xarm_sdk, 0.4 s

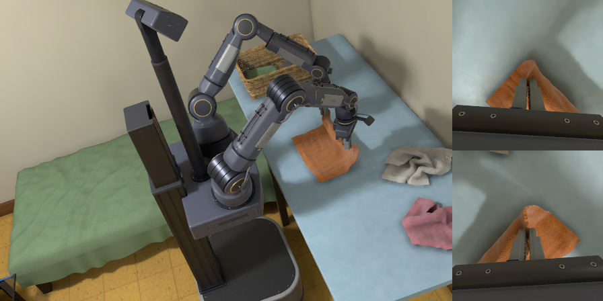R 520 -109 897, 0 -1 -100, -67 -75 0, 6. L 519 105 896, 0 1 -100, 67 -74 0, 3. Base. Camera 19 -1312 2201, 4 73 -68, 94 -25 -22
right.set_servo_cartesian([520.4, -109.4, 897.2, 179.9, -0.3, -41.8])
right.set_gripper_position(43)
left.set_servo_cartesian([518.8, 104.6, 895.8, -179.8, -0.3, 41.9])
left.set_gripper_position(24)
base.move(0.0, 0.0, 0.0)

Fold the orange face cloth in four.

right.set_servo_cartesian([501.9, -123.0, 904.7, 184.6, 0.0, -40.6])
right.set_gripper_position(36)
left.set_servo_cartesian([496.5, 90.2, 903.7, -184.2, 0.3, 43.0])
left.set_gripper_position(27)
base.move(-0.1, -0.2, 0.0)
